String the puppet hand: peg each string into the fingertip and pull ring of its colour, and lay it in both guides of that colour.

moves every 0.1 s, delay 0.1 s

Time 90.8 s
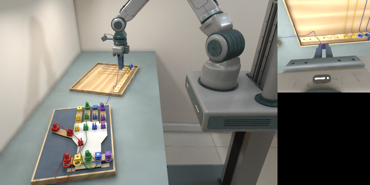C529 R475613524500600500521500598012e542497515

R492445463499494499500
R492445463500494499500
R491445463500494500500e512482475
R491445464500494500500
R492445464499494500500
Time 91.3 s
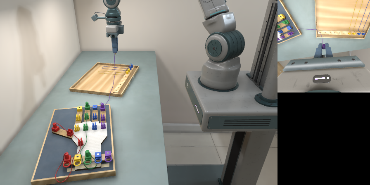C529 R471583504500600500509500600012e549483499

R491445463499494500500
R491445463500494500500
R492446464500494500500
R492447462500494500500e501495486
R493449458500494501500e499496487
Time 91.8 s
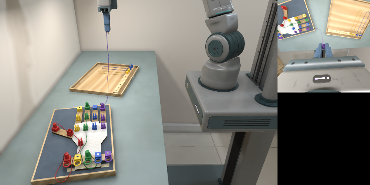C529 R466553485500600500498500600012e553477487

R494453455500494502500e498497485
R497459449500493501500
R499466444500493500500
R501475440500495499500
R504484437499498498500
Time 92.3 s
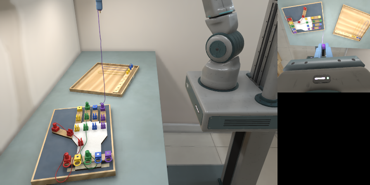C529 R464529459498600500486499599012e551476479

R507495436499499498500
R509504435e486503485
R511512436e487504485
R512517437e487504483
R513521439e487505481
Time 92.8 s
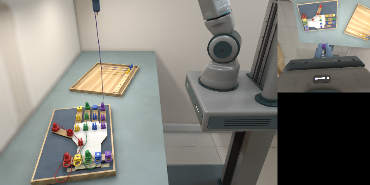C529 R469527424500600500483500599012e544478469

R513523439e484507480
R513523440e482510478
R513523440e481511475
R512525442e481513473
R511528448e481514474
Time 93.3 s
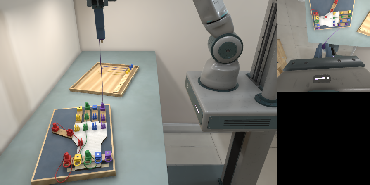C529 R476539391501600500484500599012e534482457

R506534463e484513481
R502539478499500501500e487511489
R499539489
R497535494
R495528496
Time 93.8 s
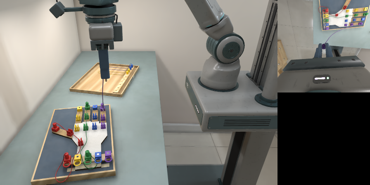C529 R480558373500600500484500599012e526489448

R493523497
R492520498
R492519498
R493520497
R493521496
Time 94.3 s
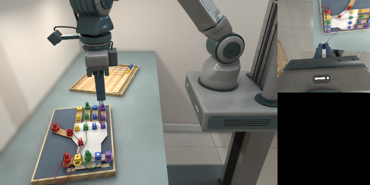C529 R476571371500600500484500599012e521493445

R495526494
R498530492e487514493
R500528492
R500521494
R501511497
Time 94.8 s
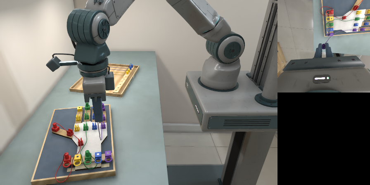C529 R474585368500600500484500599012e515500441

hold
hold
hold
hold
hold
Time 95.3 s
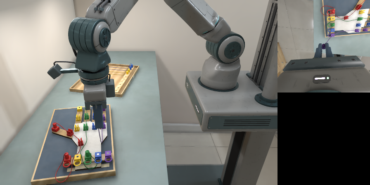C529 R474588367500600500484500599012e515501441

hold
hold
hold
hold
hold
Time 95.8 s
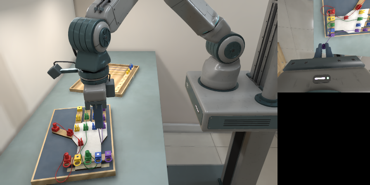C529 R474588367500600500484500599012e515501441

hold
hold
hold
hold
hold
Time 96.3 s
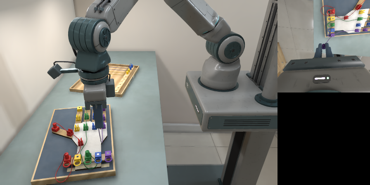C529 R474588367500600500484500599012e515501441

R500496501
R500491502
R499482503
R500475505
R503466507
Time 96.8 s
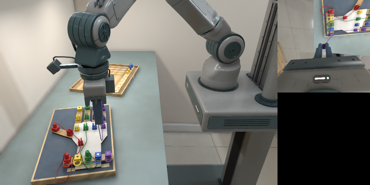C529 R474584368500600500484500599012e516499441

R507459509
R513457510e517482512
R518460510
R518468509
R515475507
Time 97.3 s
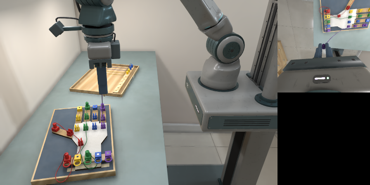C529 R479563372500600499483501599012e524490447

R510483504
R506490503
hold
R501499500
R500500500
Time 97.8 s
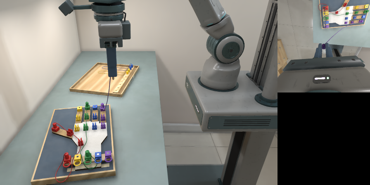C529 R484555375500600500484500599012e530485449

hold
hold
hold
hold
hold
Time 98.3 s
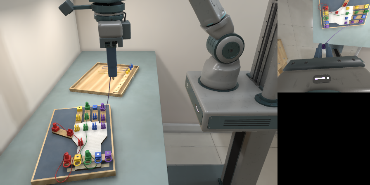C529 R484555375500600500484500599012e530485449

hold
R498503500
R496506499
R494511498
R492515497
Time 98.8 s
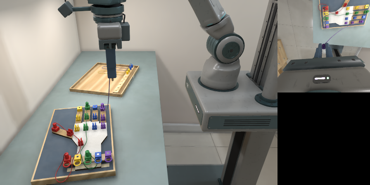C529 R483556374500600500483500599012e529486449

R492517497
R492517497
R493513498
R495508499
R498504499
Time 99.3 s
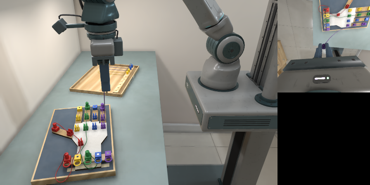C529 R479565373500600500483500599012e525490447

hold
hold
hold
hold
hold
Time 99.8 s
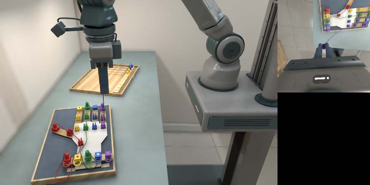C529 R479566373500600500484500599012e524490447

hold
hold
R498502500
R496505499
R494508499
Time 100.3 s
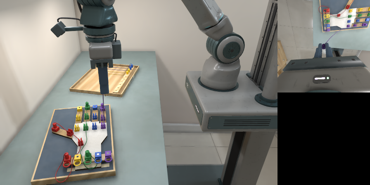C529 R479566373500600500484500599012e524491446

R494510498
R495512498e491508499
R496514498
R497516498
R498518497
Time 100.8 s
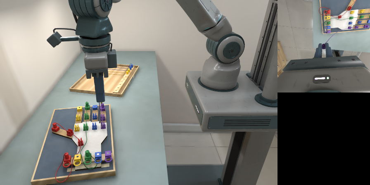C529 R476572372500600500484500599012e520494445

R498521496
R497523495
R498523494
R499521493
R500515495
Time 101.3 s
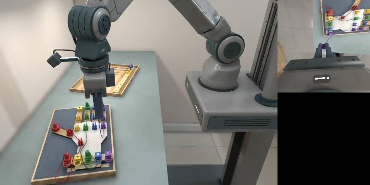C529 R475583369500600500484500599012e516498442

R500509497
R500504499
hold
hold
hold
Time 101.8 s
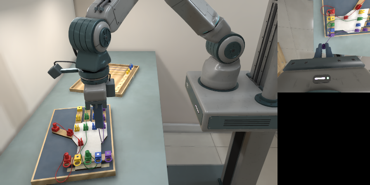C529 R475588367500600500484500599012e515500440

hold
hold
hold
hold
R501506498500497500500
